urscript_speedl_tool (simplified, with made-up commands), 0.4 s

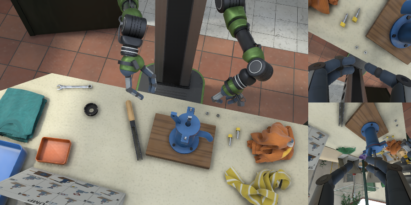R -23 951 535, 43 71 -56, 79 0 61, 30, tips 0 -24 146, 12 22 146, -12 23 147. L 307 1135 591, -9 100 -2, -97 -9 -24, 19, tips 0 19 129, 12 -17 130, -12 -18 130. Camera 1277, 1 89 46, 100 -1 0

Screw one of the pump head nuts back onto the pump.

right: speedl(in_tool([0.000, 0.000, 0.000, 0.00, 0.00, 0.00]), a=5)
right: rq_move(194)
right: set_thumb([0.000, 0.000, 0.000])
right: set_index([0.000, 0.000, 0.000])
right: set_middle([0.000, 0.000, 0.000])
left: speedl(in_tool([-0.001, -0.011, 0.166, 0.00, 0.00, 0.00]), a=5)
left: rq_move(225)
left: set_thumb([0.000, -0.008, -0.001])
left: set_index([0.000, 0.007, -0.002])
left: set_middle([0.000, 0.005, -0.001])
